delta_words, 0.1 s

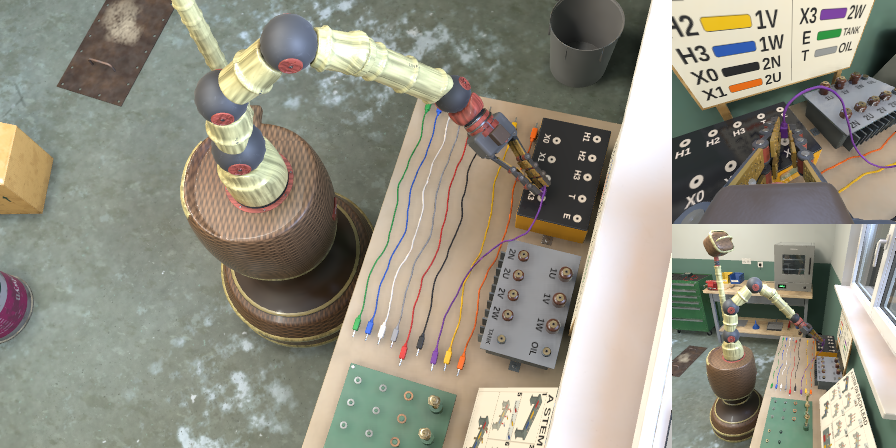R 175 1652 727, 63 49 -60, -69 0 -72, 12. Camera 1788, -15 92 37, 99 17 0

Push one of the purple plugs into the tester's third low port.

R down 6 away 1 tipaway 0 close 12
